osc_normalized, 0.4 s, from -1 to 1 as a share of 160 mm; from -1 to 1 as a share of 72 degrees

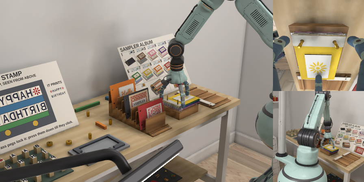R 425 119 72, -2 -9 -100, 76 -65 4, 131, tips 0 -74 146, 64 37 146, -62 36 147. Base. Camera -405 1675 821, 52 -77 -38, -82 -57 1

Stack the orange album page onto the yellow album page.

[0.014, -0.012, 0.153, 0.015, -0.003, 0.003, -0.85, 0.000, 0.000, 0.000, 0.000, 0.000, 0.000, 0.000, 0.000, 0.000, 0.000, 0.000, 0.000]
